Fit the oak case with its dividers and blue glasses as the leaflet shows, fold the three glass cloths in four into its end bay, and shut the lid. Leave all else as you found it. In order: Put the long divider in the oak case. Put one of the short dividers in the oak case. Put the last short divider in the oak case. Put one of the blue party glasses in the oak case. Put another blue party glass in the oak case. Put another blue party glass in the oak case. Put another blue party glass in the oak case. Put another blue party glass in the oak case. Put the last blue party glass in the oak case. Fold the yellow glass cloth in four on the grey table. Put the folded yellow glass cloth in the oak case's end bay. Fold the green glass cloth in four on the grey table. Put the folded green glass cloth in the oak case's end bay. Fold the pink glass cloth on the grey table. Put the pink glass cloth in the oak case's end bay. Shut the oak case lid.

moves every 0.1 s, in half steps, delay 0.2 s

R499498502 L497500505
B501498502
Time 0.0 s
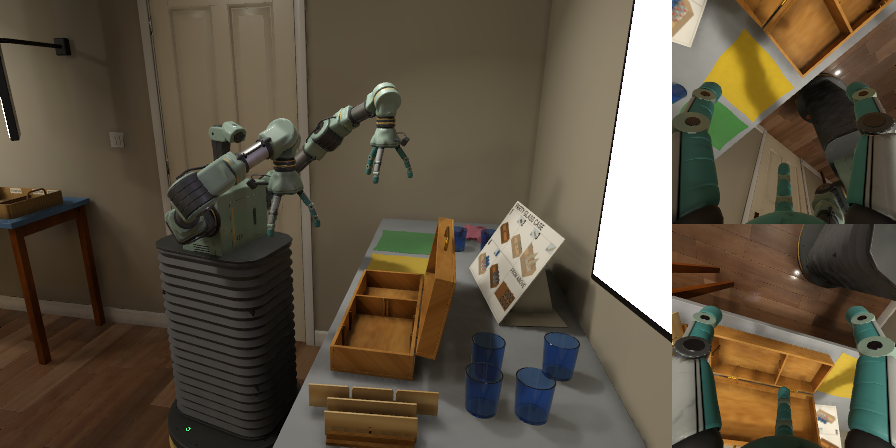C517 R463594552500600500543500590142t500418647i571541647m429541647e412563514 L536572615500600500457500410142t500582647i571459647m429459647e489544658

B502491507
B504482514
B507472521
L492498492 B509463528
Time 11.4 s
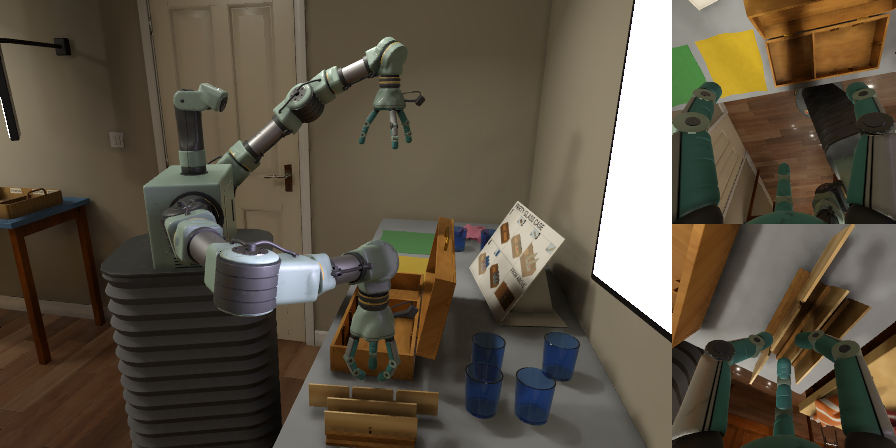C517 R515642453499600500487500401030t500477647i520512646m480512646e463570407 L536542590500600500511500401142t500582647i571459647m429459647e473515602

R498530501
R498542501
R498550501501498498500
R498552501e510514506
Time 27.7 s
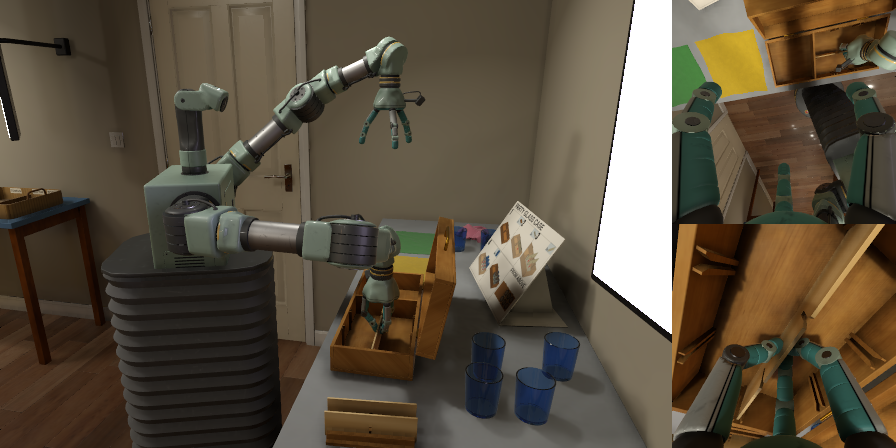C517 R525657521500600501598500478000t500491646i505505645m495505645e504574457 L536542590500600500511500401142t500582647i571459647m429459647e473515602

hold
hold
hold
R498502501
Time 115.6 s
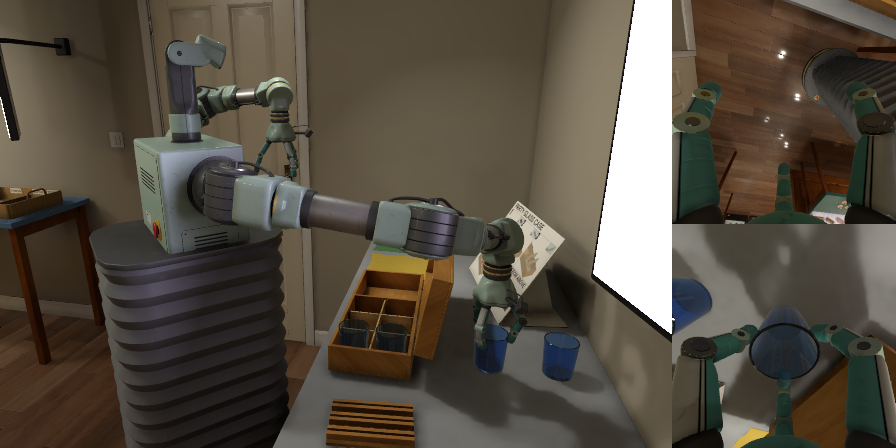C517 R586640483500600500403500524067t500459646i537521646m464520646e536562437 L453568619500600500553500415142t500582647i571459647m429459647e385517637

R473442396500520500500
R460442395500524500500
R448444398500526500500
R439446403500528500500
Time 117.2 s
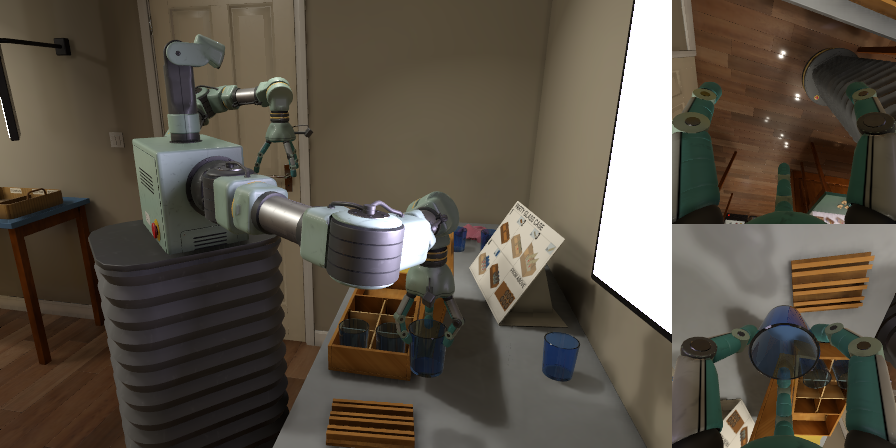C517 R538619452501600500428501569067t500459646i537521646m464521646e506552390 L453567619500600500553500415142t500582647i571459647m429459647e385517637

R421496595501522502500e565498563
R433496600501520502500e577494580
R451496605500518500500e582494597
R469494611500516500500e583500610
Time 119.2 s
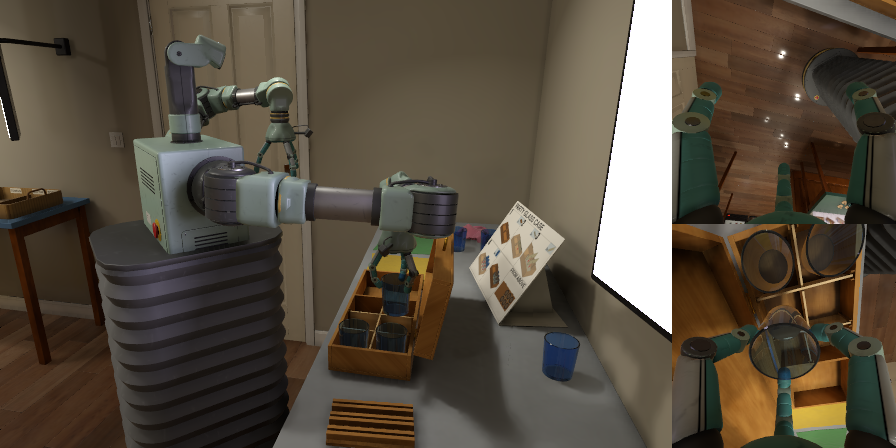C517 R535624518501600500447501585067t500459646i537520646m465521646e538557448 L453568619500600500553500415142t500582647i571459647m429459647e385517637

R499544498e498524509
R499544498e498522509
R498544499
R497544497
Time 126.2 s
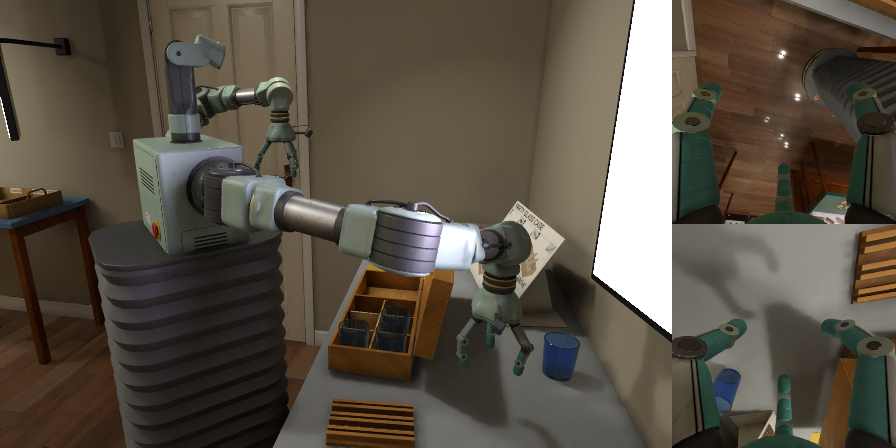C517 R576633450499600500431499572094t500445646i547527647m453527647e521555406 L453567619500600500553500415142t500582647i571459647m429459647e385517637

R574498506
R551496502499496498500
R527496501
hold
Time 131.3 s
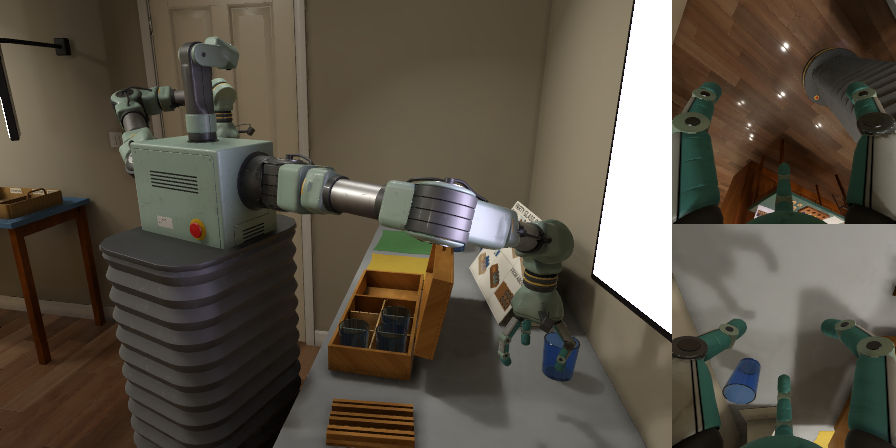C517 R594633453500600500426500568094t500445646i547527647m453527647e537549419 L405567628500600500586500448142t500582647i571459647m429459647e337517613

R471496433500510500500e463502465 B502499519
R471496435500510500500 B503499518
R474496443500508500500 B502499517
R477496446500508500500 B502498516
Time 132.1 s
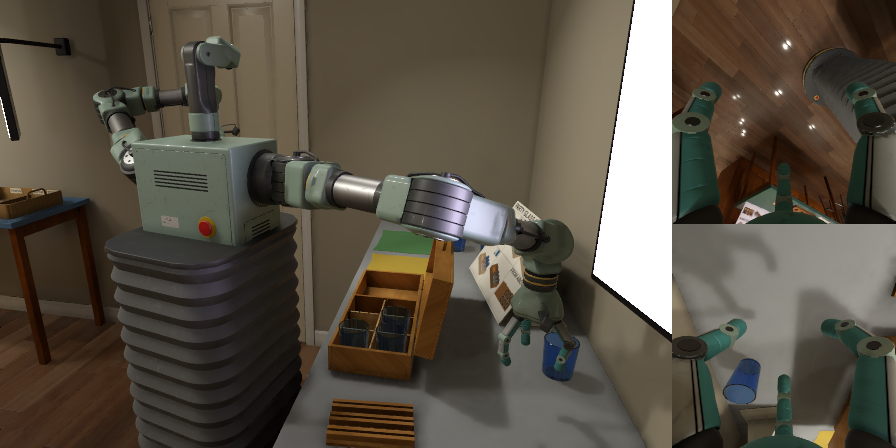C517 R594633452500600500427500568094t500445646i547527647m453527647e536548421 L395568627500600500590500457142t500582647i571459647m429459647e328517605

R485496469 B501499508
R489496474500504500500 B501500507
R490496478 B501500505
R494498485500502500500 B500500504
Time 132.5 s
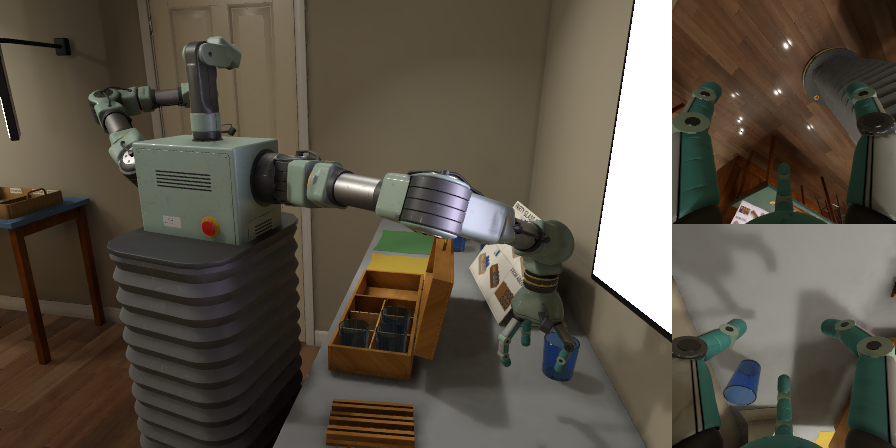C517 R594633451500600500427500568094t500445646i547527647m453527647e535547422 L392567627500600500592500460142t500582647i571459647m429459647e326517603

R493496490
R496498495
hold
hold
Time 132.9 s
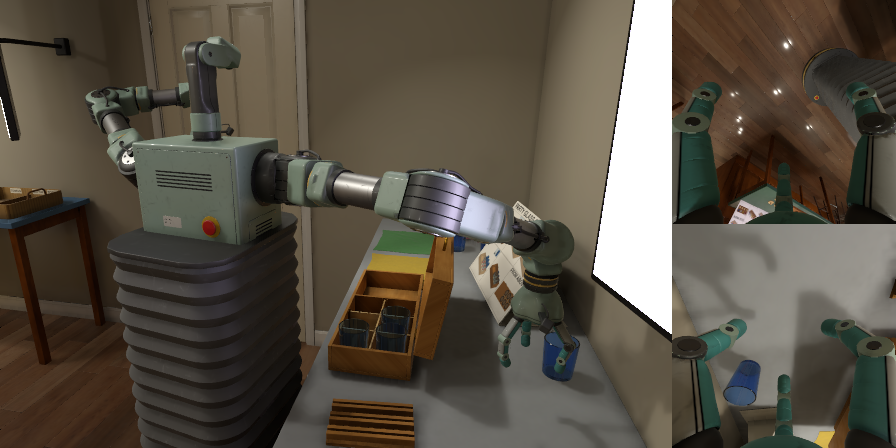C517 R594633451500600500427500568094t500445646i547527647m453527647e535547422 L390568626500600500592500461142t500582647i571459647m429459647e325517602

hold
R504498505
R510498514
R525500528
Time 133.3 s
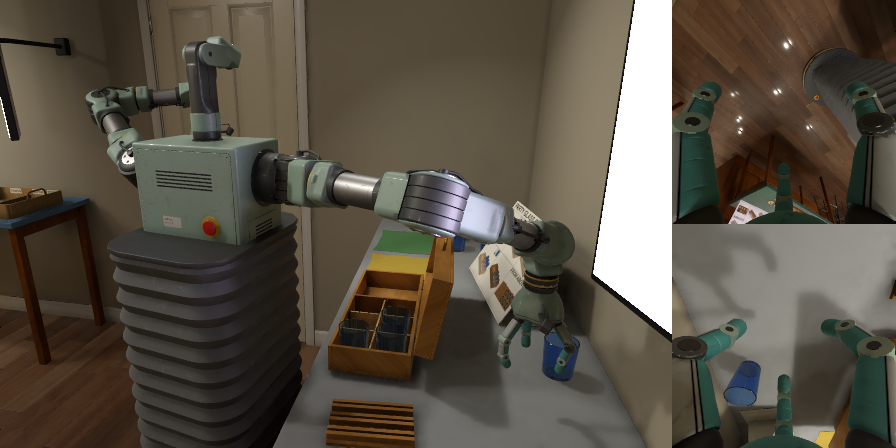C517 R594633450500600500427500568094t500445646i547527647m453527647e535547422 L390567626500600500592500461142t500582647i571459647m429459647e325517602

R537502544
R554504559
R566504571
R572504579
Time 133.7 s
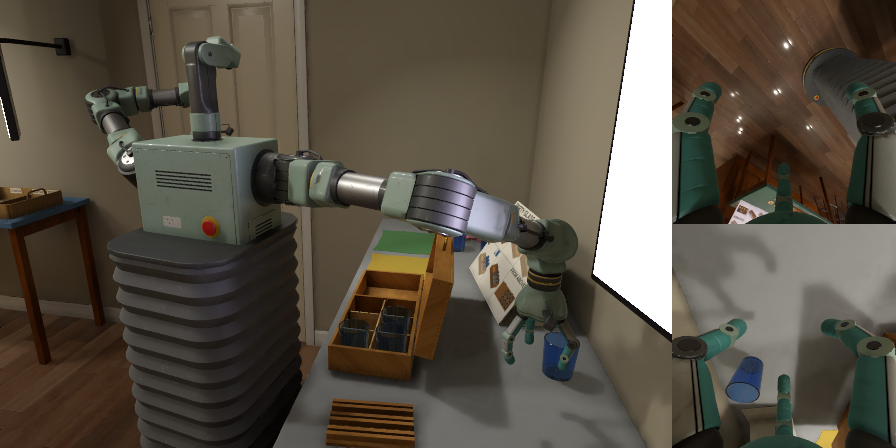C517 R598633455499600500427499568094t500445646i547527647m453527647e539547425 L390567626500600500592500461142t500582647i571459647m429459647e325517602

R575504581
R575504583
R575506583
R573506583499500498500
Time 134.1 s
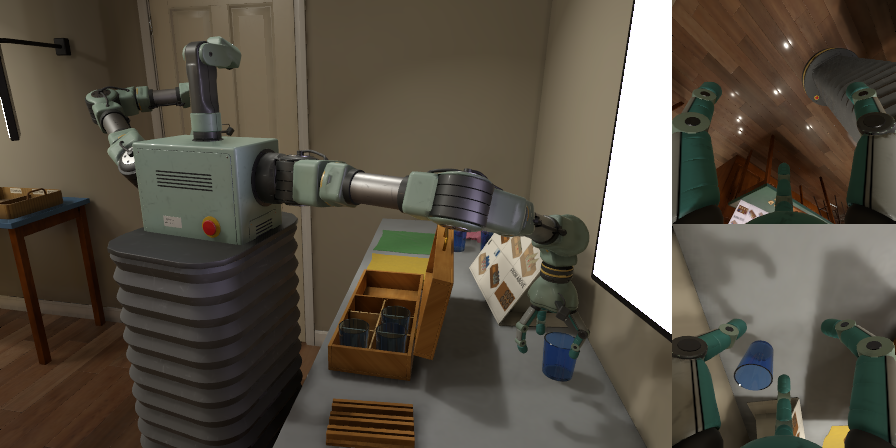C517 R609635467499600500427499568094t500445646i547527647m453527647e549549437 L391568626500600500592500461142t500582647i571459647m429459647e325517602

R570508580
R563510569
R552516558
R536524540
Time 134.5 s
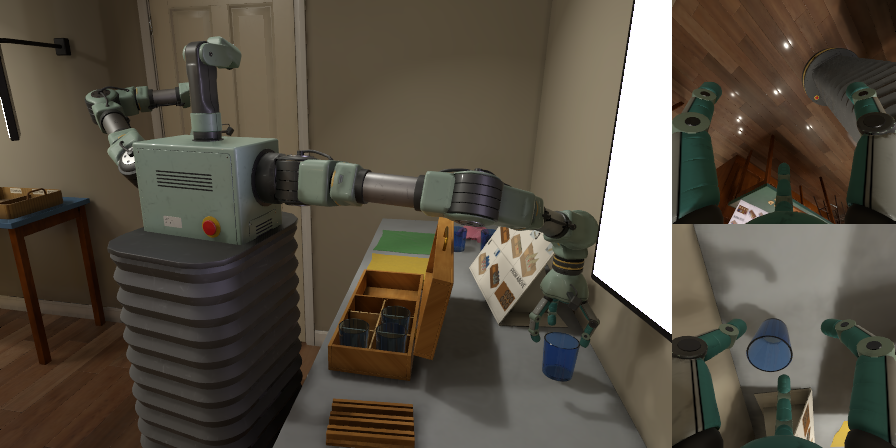C517 R621636480499600500427499568094t500445646i547527647m453527647e559552453 L390567626500600500592500461142t500582647i571459647m429459647e325517602

R521532523
R510536512
R503538503
R498536501
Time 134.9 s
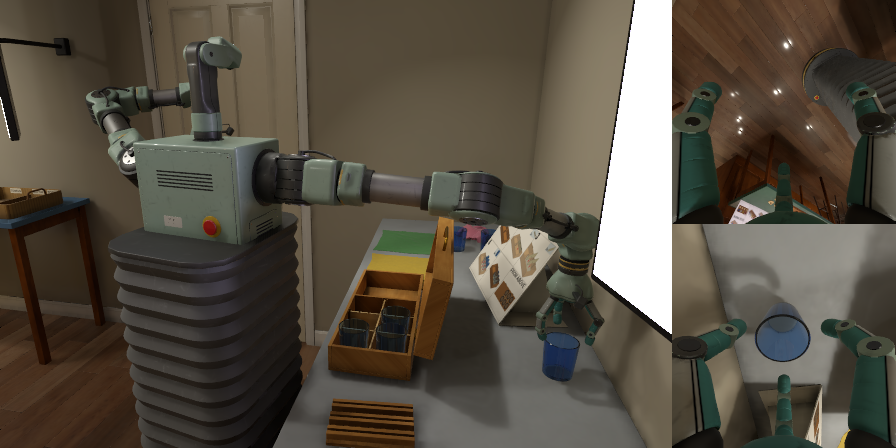C517 R628641487499600500427500568094t500445646i547527647m453527647e565556467 L391568626500600500592500461142t500582647i571459647m429459647e325517602

R498532499
R498524499
R498516499
hold
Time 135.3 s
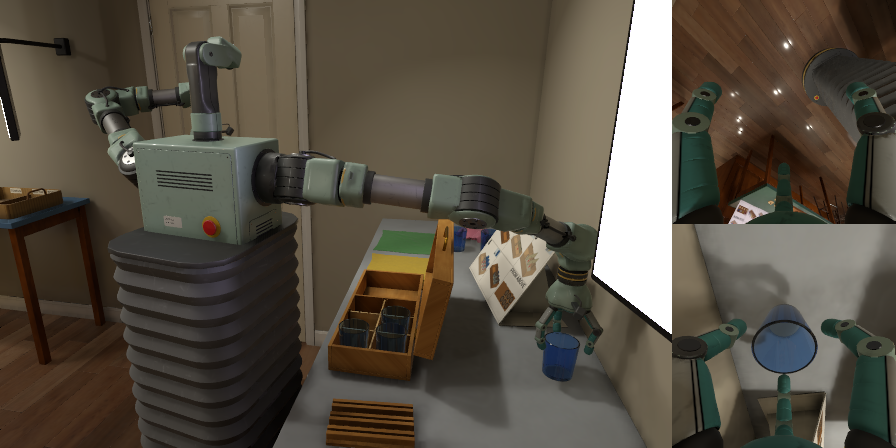C517 R628647487500600500427500568094t500445646i547527647m453527647e566558471 L390567626500600500592500461142t500582647i571459647m429459647e325517602

hold
R496498499
hold
hold
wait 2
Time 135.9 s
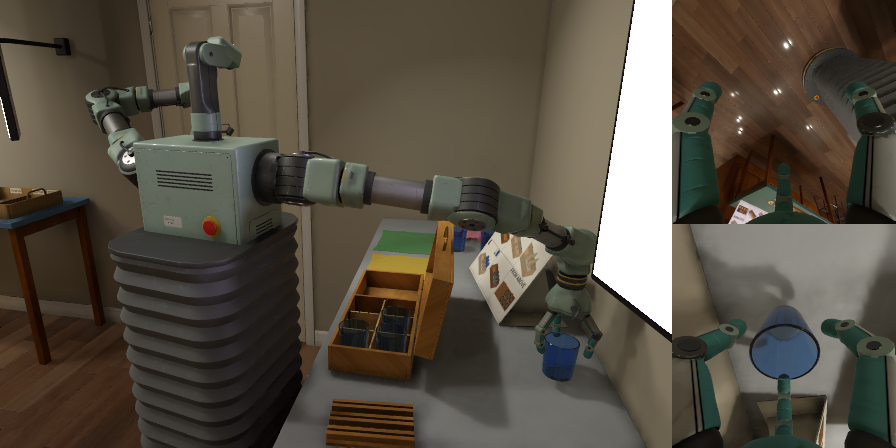C517 R628649487500600500427500568094t500445646i547527647m453527647e566560472 L390567626500600500592500461142t500582647i571459647m429459647e325517602

hold
hold
R496494501
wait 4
Rt500509500i493496500m507496500
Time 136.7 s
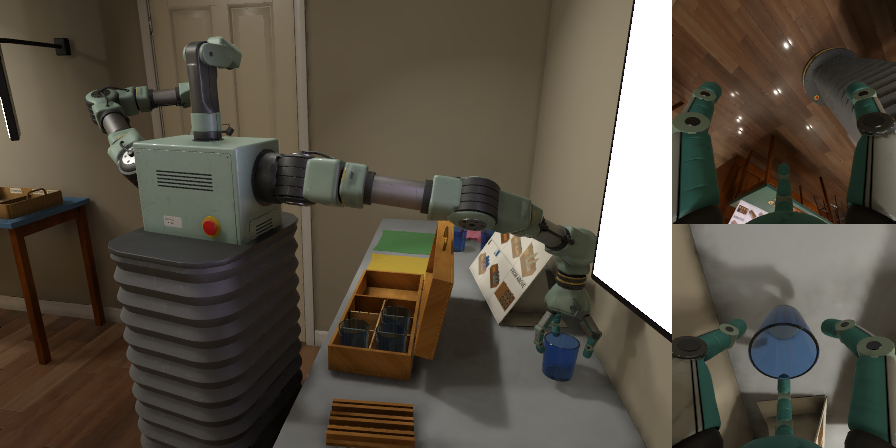C517 R628648487500600500427500568094t500445646i547527647m453527647e566560472 L390567626500600500592500461142t500582647i571459647m429459647e325517602

Rt500512500i490494500m510494500
Rt500512500i490494500m510494500
Rt500512500i490494500m510494500
Rt500502500i497498500m503499500
Rt500507499i490494498m510494498
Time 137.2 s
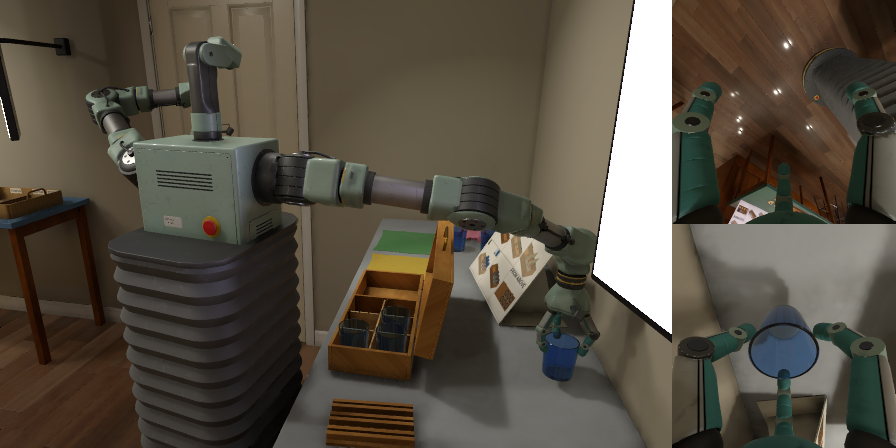C517 R628648487500600500427500568071t500457647i538522647m462522647e566560472 L390567626500600500592500461142t500582647i571459647m429459647e325517602

Rt500515496i481489494m519489494
Rt500520494i475485491m525485491
hold
Rm523486492
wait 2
R498492499
R498488499
R498480499
R495472497
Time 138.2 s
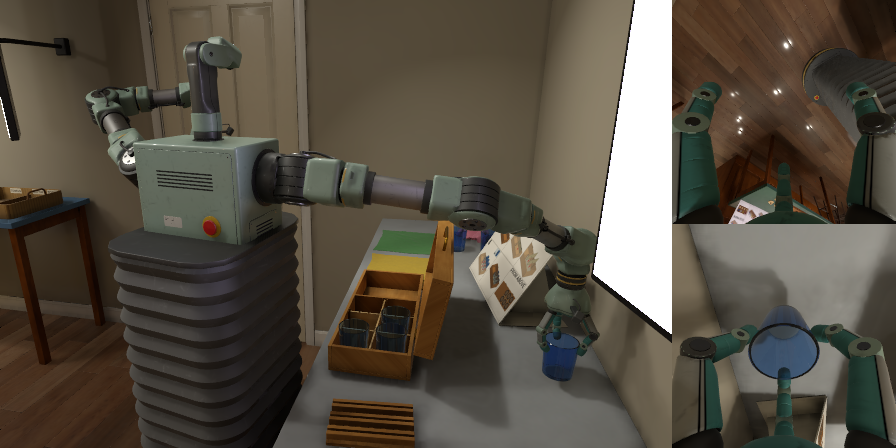C517 R628648487500600500427500568067t500458646i536521646m464521646e566559472 L390567626500600500592500461142t500582647i571459647m429459647e325517602

R490464493
R481458485
R469452471
R455450457
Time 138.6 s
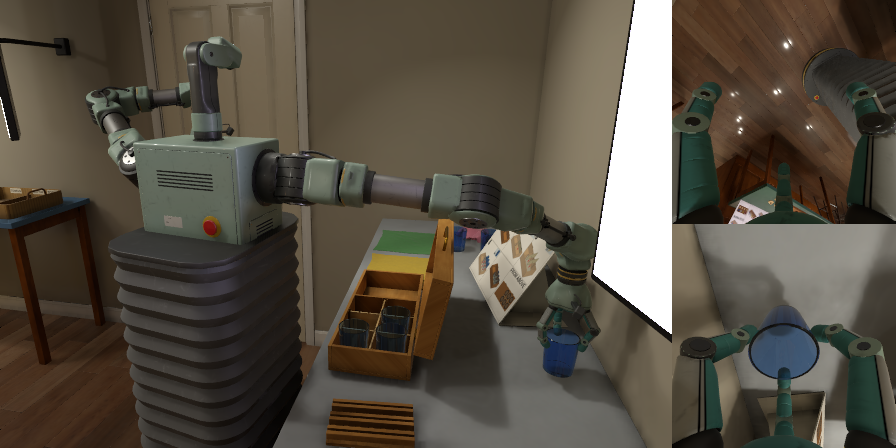C517 R628645487500600500427500568067t500458646i536521646m464521646e565558470 L391567626500600500592500461142t500582647i571459647m429459647e325517602

R440450442502502499500e459476391 Le505498503
R429450433502504499500e448480382
R423452426e440484382
R418454423500504500500
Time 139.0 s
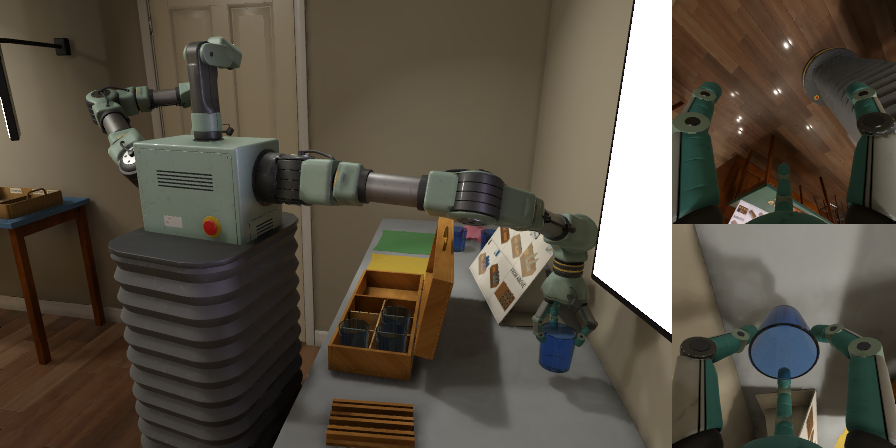C517 R621638480500600500427500569067t500458646i536521646m464521646e561553457 L390567626500600500592500461142t500582647i571459647m429459647e325517602

R415456426500504500500
R411458429i477485492m523485492
R406462433500504500500
R404464434500504500500e420476417
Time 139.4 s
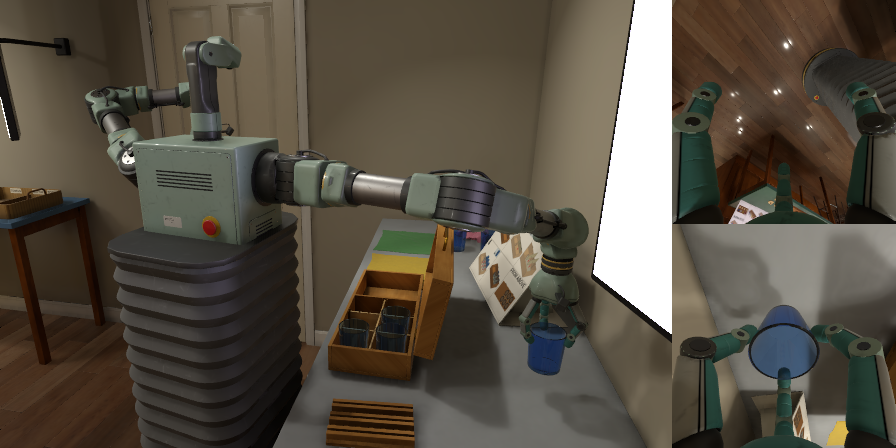C517 R609632469501600500429500570067t500458646i536521646m464521646e551550439 L390567626500600500592500461142t500582647i571459647m429459647e325517602

R401468437501504502500
R400470435501504502500
R399470437501504502500
R399470437500504500500
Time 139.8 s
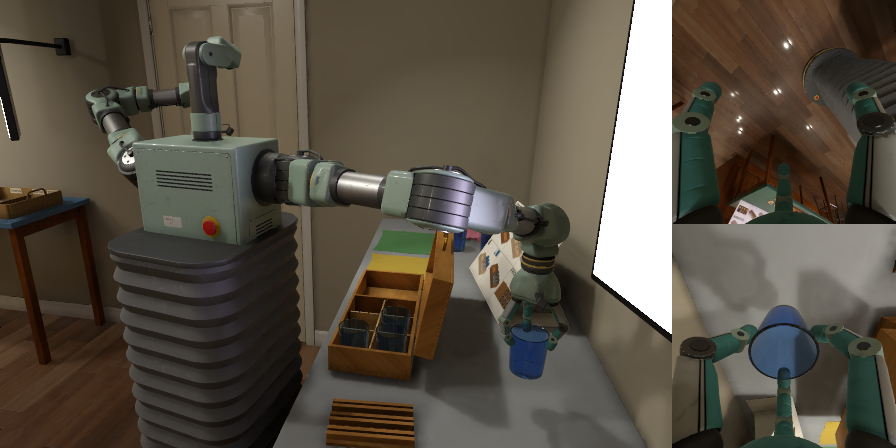C517 R594627458501600500430500572067t500458646i536521646m464521646e538546425 L390568626500600500592500461142t500582647i571459647m429459647e325517602

R399472443500504500500e407478443
R397474450500506500500
R394476462501506502500
R390478473501508502500
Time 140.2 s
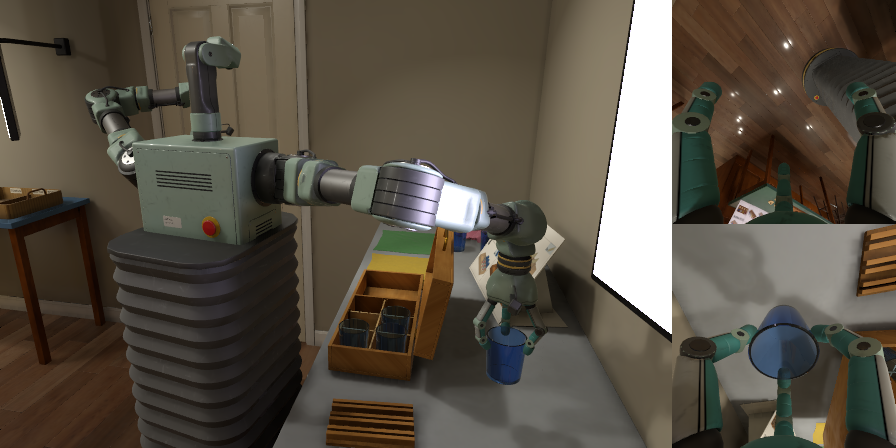C517 R579623449501600500432501573067t500458646i536521646m464521646e523541414 L390567626500600500592500461142t500582647i571459647m429459647e325517602

R396480484501508502500
R407484493
R427488500500506500500i478484492e449476487
R448492500e467472495
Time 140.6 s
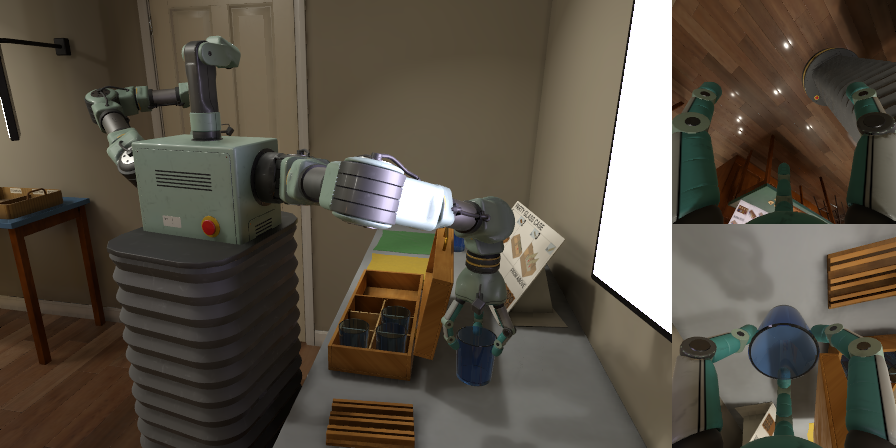C517 R560619445501600500435500576067t500458646i536521646m464521646e506538407 L390567626500600500592500461142t500582647i571459647m429459647e325516602

R469494500e486474502
R485494500501502502500
hold
R498496499
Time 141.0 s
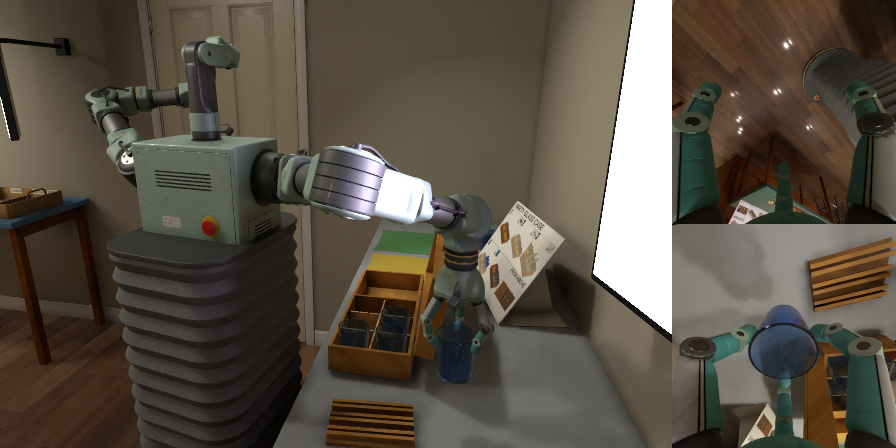C517 R554619445501600500437501577067t500458646i536520646m464521646e501535406 L390568626500600500592500461142t500582647i571459647m429459647e325516602

hold
hold
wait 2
R499498498m522485492
hold
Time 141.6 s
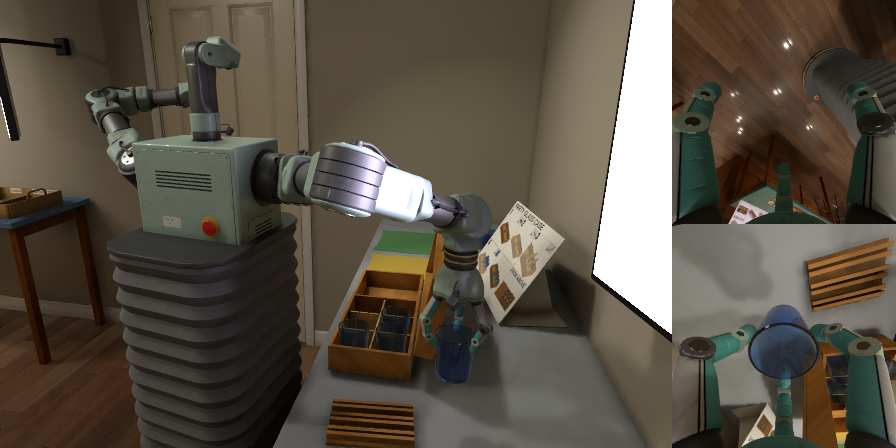C517 R554619445500600500437500578067t500458646i536520646m464521646e501533406 L390567626500600500592500461142t500582647i571459647m429459647e325517602

hold
R499498498
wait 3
R500496500
R501496502500498500500 B500500498
R503496503 B500501497
R504496505 B500501496
R507496509499498498500 B500502495
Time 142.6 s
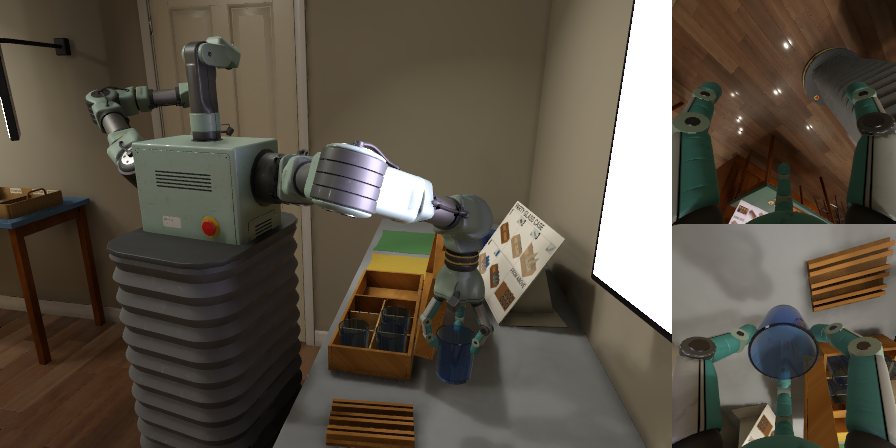C517 R554619445500600500437500578067t500458646i536520646m464520646e502534406 L391567626500600500592500461142t500582647i571459647m429459647e325517603

R507496510499496498500 B500502494
R508498512m521484492 B500502493
R510496514500496500500 B500502492
R513498517500496500500 B500502491
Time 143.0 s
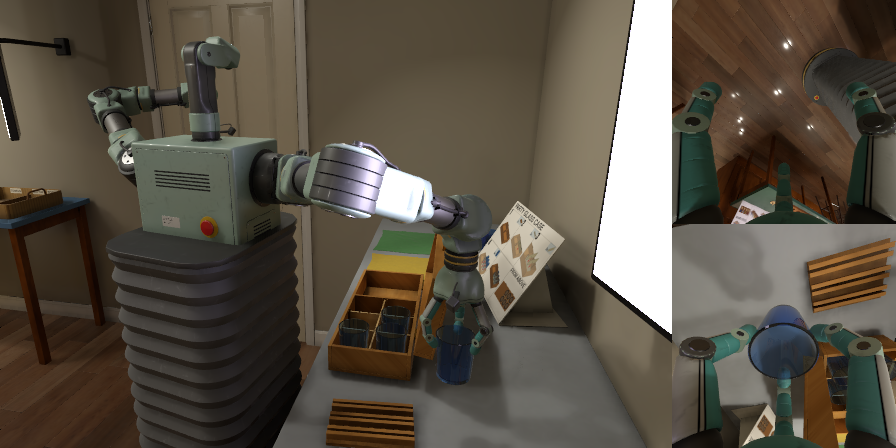C517 R554619445500600500437500578067t500458646i536520646m464520646e501534406 L392568627500600500591500459142t500582647i571459647m429459647e326517604

R514496519500496500500 B500503490
R514496521500494500500 B500503490
R517496522500494500500 B500503488
R517496524502494499500 B500503487
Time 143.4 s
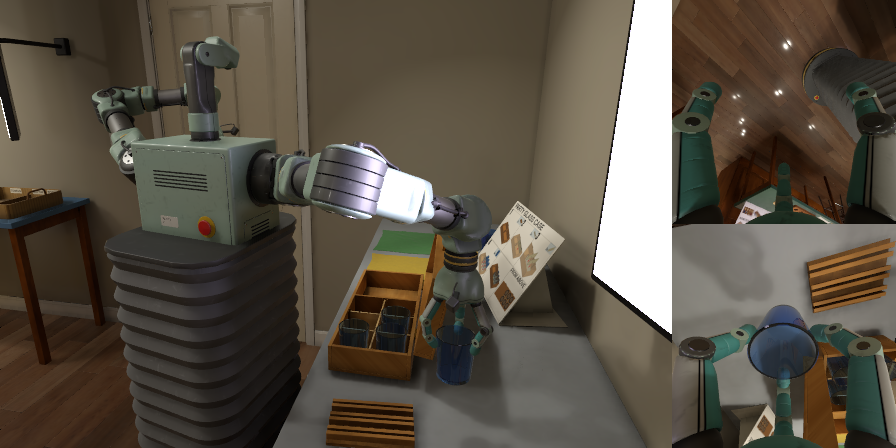C517 R554619445500600500437500578067t500457646i536520646m464520646e502534405 L394567628500600500590500457142t500582647i571459647m429459647e328517607

R520496528502492499500 B500504486
R521496529502492499500 B500504486
R521496531500492500500 B500504485
R524496533500492500500 B500504484
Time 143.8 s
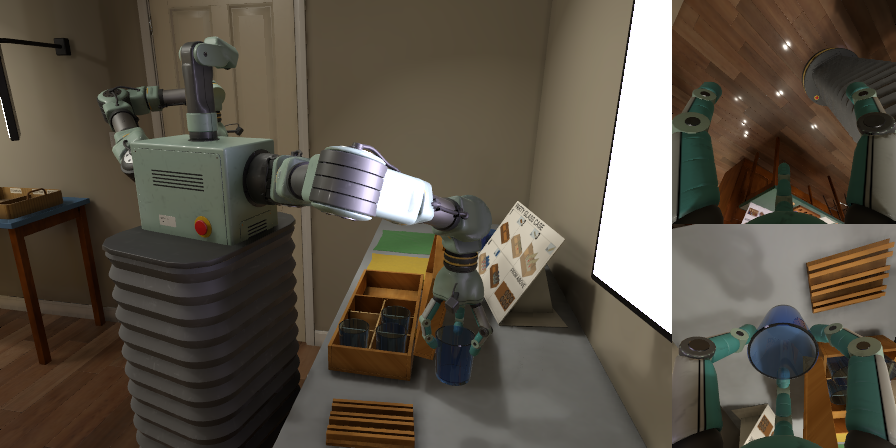C517 R554619445500600500437500578067t500457646i536520646m464520646e501534404 L397567630500600500589500454142t500582647i571459647m429459647e330517610

R526496534500492500500 B500505483
R527496536500492500500 B500505483
R527496538500490500500e544514515 B500505482
R528496540500490500500e544512515 B500505481
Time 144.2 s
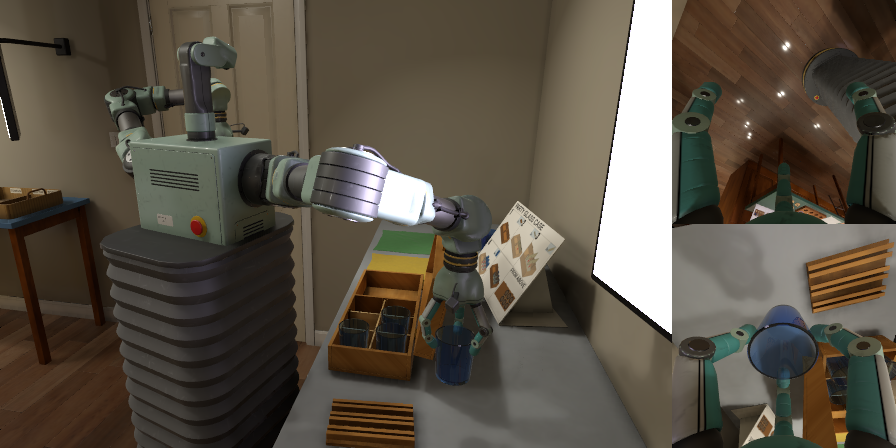C517 R553619445500600500437500578067t500457646i536520646m464520646e502535404 L401567632500600500587500450142t500582647i571459647m429459647e333517615

R530496541499490498500 B500505480
R530496541499490498500 B500506479
R533496543499490498500 B500506479
R533496545500488500500 B500506478
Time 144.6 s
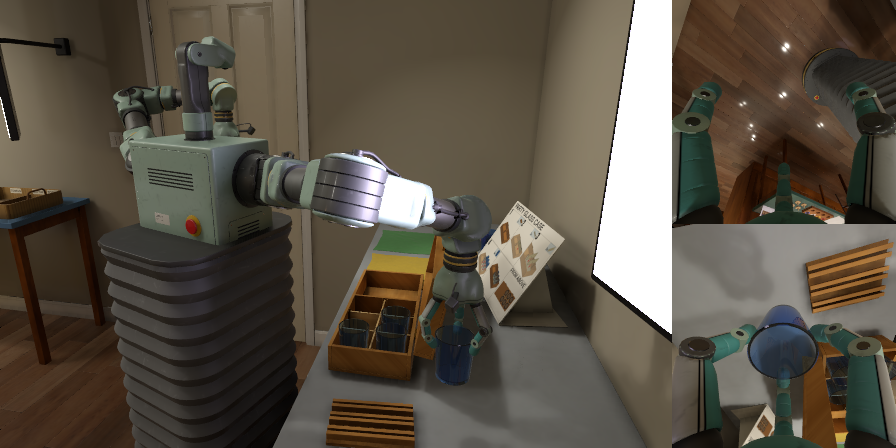C517 R553619444500600500437500578067t500457646i536520646m464520646e502536403 L407567634500600500583500445142t500582647i571459647m429459647e338516622

R534496548500488500500 B500506478
R534496548500488500500 B500506477
R535496550500488500500t500520495i479484493 B500506476
R535496550500488500500 B500506476
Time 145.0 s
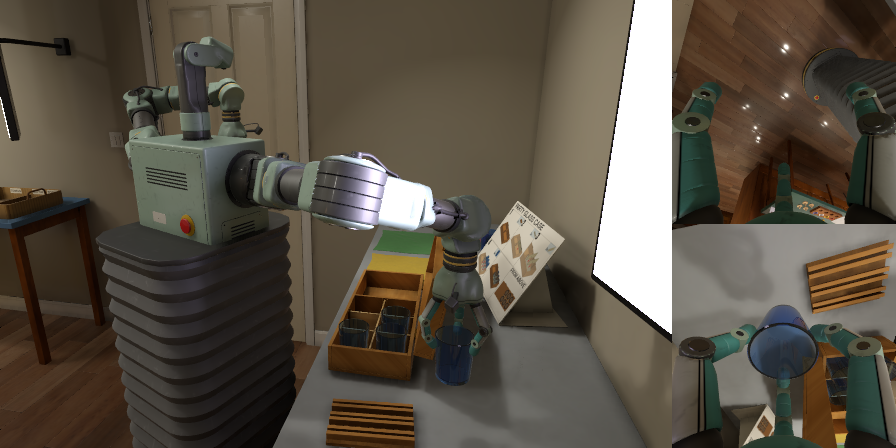C517 R553619445500600500437500578067t500457646i536520646m464520646e502537402 L413567635500600500580500440142t500582647i571459647m429459647e343516628

R537496552502488499500 B500507475
R537496552502488499500e556518528 B500507475
R538494554501486498500e556518530 B500507475
R539494556499486498500e559520531 B500507475
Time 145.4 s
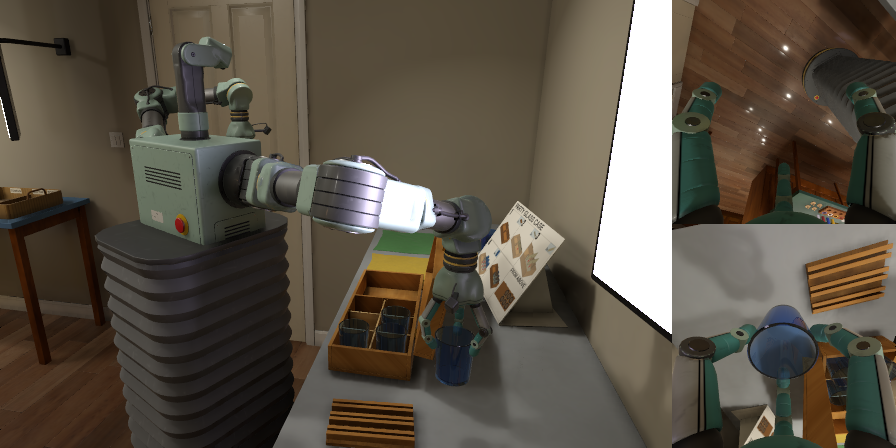C517 R553619444500600500438500578067t500457646i536520646m464520646e501539402 L420567637500600500575500434142t500582647i571459647m429459647e350516634

R539496556499486498500 B500507474
R541496557500486500500 B500507473
R541496557500486500500 B500507473
R541496557500486500500 B500507473
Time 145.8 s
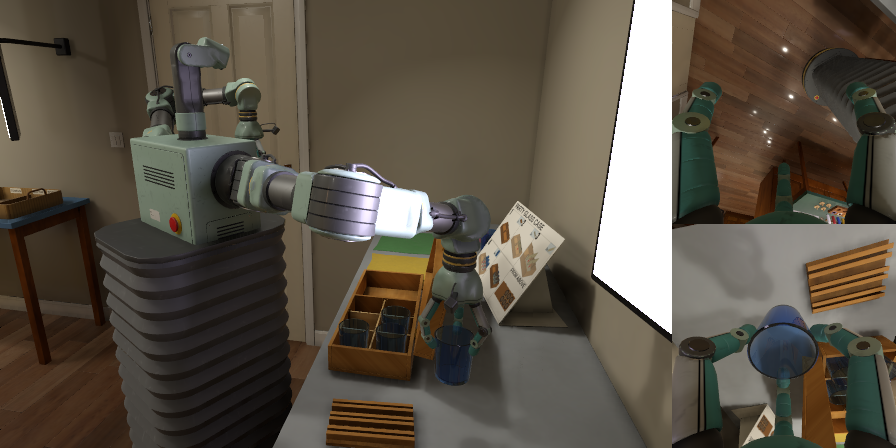C517 R553619444500600500437500578067t500457646i536520646m464520646e500541402 L426567638500600500571500430142t500582647i571459647m429459647e355517639

R539496558500486500500 B500508473
R541496557500486500500 B500508473
R542494559499486498500 B500508473
R542494559499486498500 B501507473
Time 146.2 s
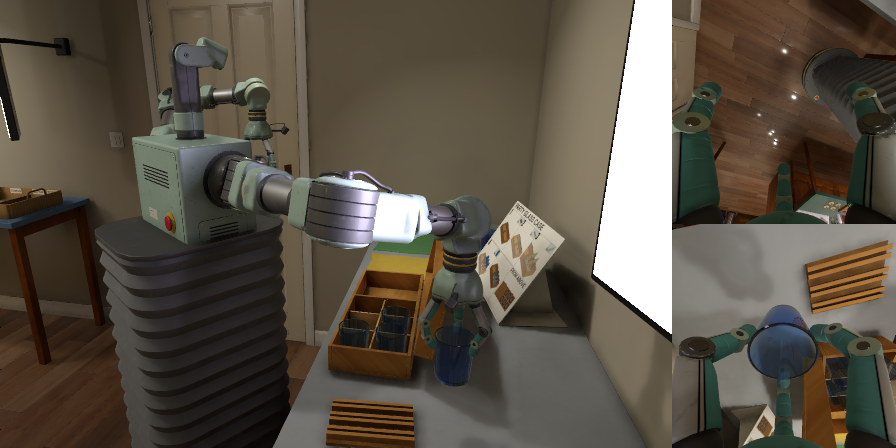C517 R553619444500600500437500578067t500457646i536520646m464520646e498544402 L434567638500600500565500424142t500582647i571459647m429459647e364517646

R542496559499486498500 B501507473
R542496559500486500500 B500507472
R544496560500486500500 B500507472
R540496559502486499500 B500507472
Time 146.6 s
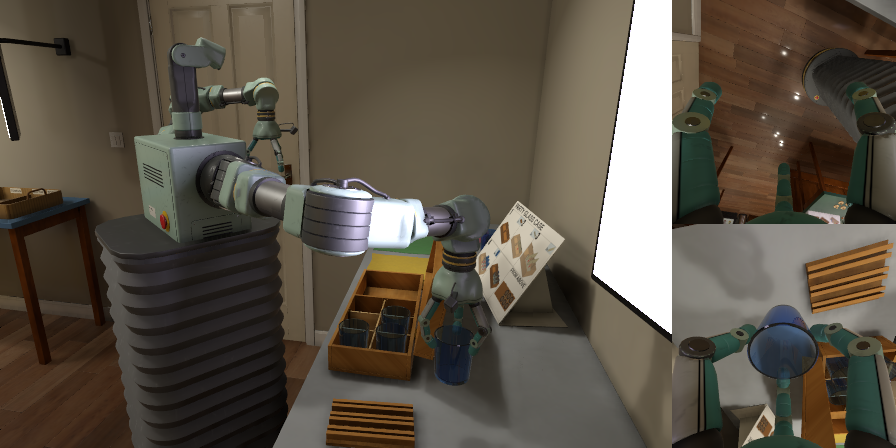C517 R553619445500600500437500578067t500457646i536520646m464520646e498547403 L440567639500600500560500420142t500582647i571459647m429459647e370517650

R540494559501486498500 B500508473
R540496559499486498500 B500508473
R540494559500486500500 B500507474
R542496559500486500500 B500507474
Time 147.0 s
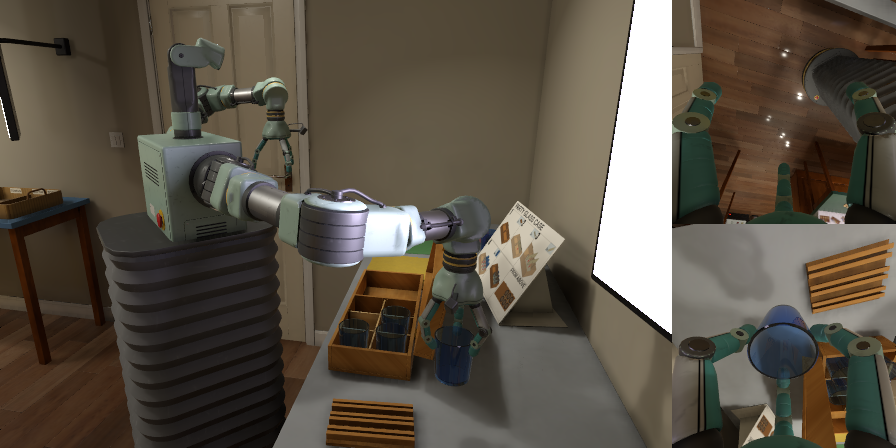C517 R553619445500600500437500578067t500457646i536520646m464520646e495551404 L449567638500600500552500415142t500582647i571459647m429459647e381517656

R541496557500486500500 B500507474
R540496555499488498500 B500507473
R539494556499488498500 B500507474
R538496554500488500500 B500507475
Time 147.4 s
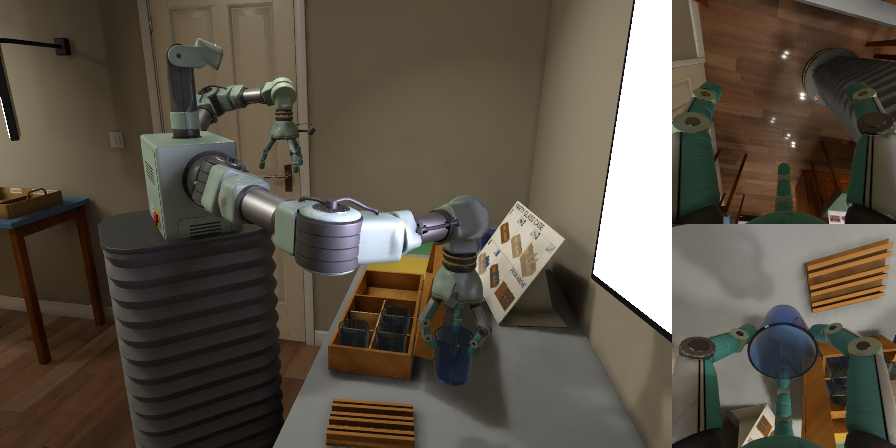C517 R553619445500600500437500578067t500457646i536520646m464520646e493555407 L456568637500600500546500411142t500582647i571459647m429459647e390517660

R537494556500486500500 B500507475
R537494556500486500500 B500507475
R536496554499486498500 B500507476
R536496552499488498500 B500506477
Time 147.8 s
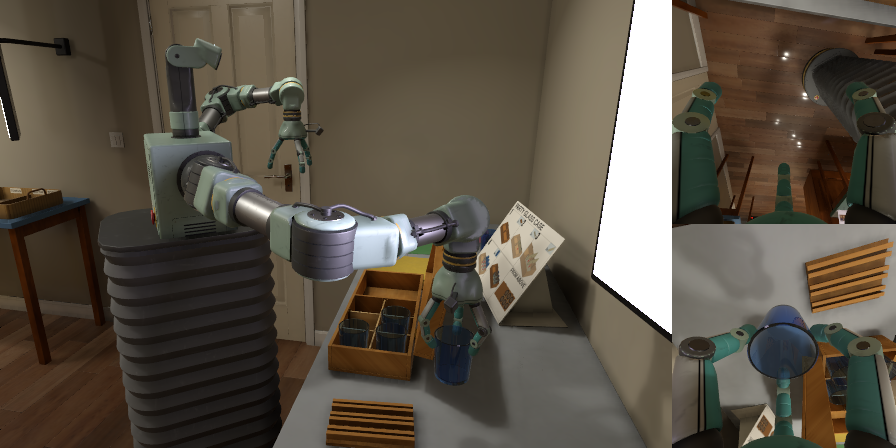C517 R553619445500600500437500578067t500457646i536520646m464520646e492557409 L462567635500600500540500408142t500582647i571459647m429459647e396517662

R535496550499488498500 B500506477
R534494547500490500500i480483493 B500506478
R534496547500490500500 B500506478
R532494547500490500500 B500505479
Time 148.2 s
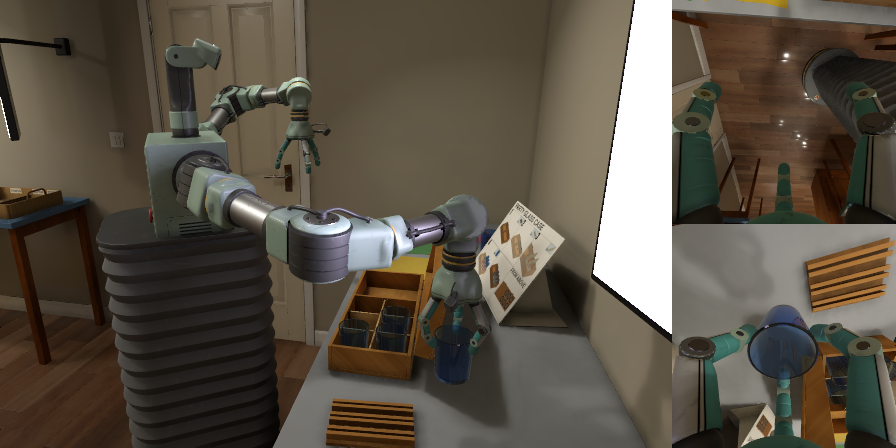C517 R553619445501600500437500578067t500457646i536520646m464520646e490559411 L468567634500600500534500406142t500582647i571459647m429459647e404517665

R531494545500488500500e541498542 B500505479
R529496544500488500500 B500505480
R528496542500490500500 B500506481
R528496542499490498500 B500505482
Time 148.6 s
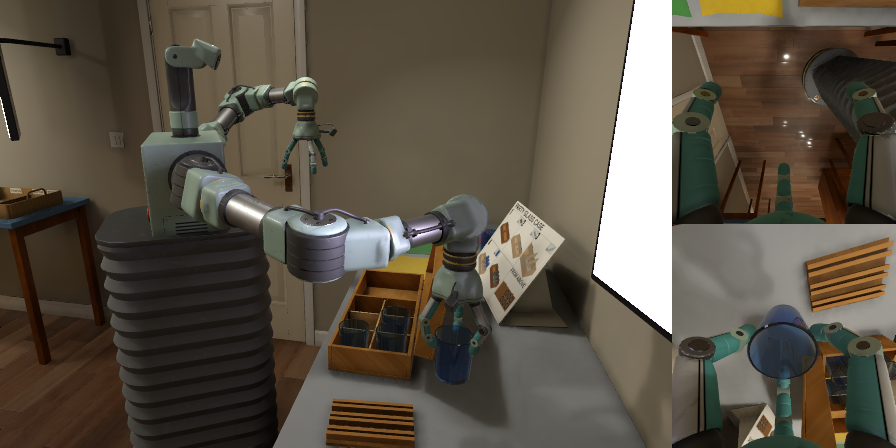C517 R553619445500600500437500578067t500457646i536519646m464520646e489560415 L474567631500600500528500404142t500582647i571459647m429459647e414517667

R526494540499492498500 B500505483
R525494537499492498500 B500504483
R524496535500492500500 B500505484
R522496533500492500500 B500504485
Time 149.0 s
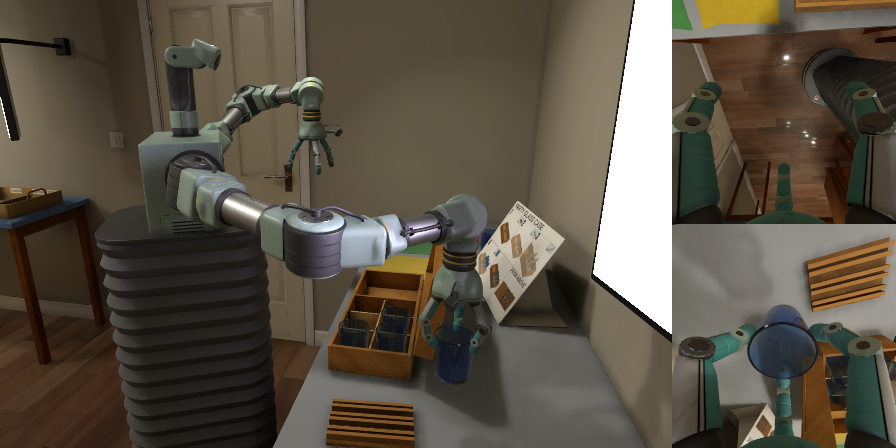C517 R553619446500600500437500578067t500457646i536519646m464520646e488560418 L479568630500600500523500403142t500582647i571459647m429459647e420517668

R521496531500492500500 B500504486
R519494530500492500500 B500503486
R518494528 B500504487
R516494527499494498500 B500503489
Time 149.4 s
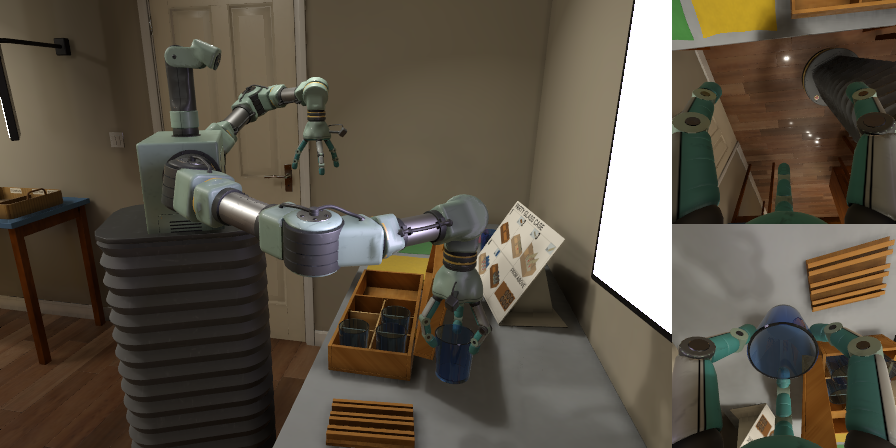C517 R553619446500600500437500577067t500457646i536519646m464520646e487560420 L482568628500600500520500402142t500582647i571459647m429459647e424517669

R515496525499494498500 B500503490
R513496523499494498500 B500502490
R512496520 B500503491
R511496516500496500500i479485493m520484493 B500502492
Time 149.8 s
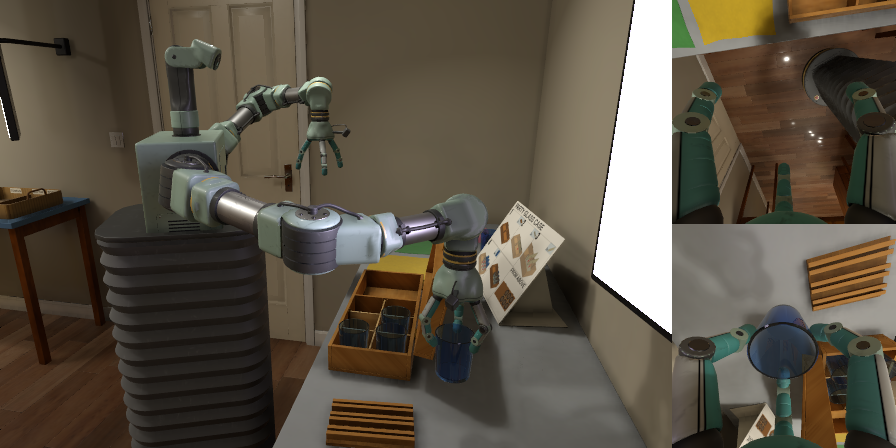C517 R554619446500600500436500577067t500457646i536519646m464520646e487560422 L485568627500600500516500401142t500582647i571459647m429459647e429517669

R509496516 B500502493
R508496514500496500500 B500501494
R505496511 B500501496
R505494509 B500501497
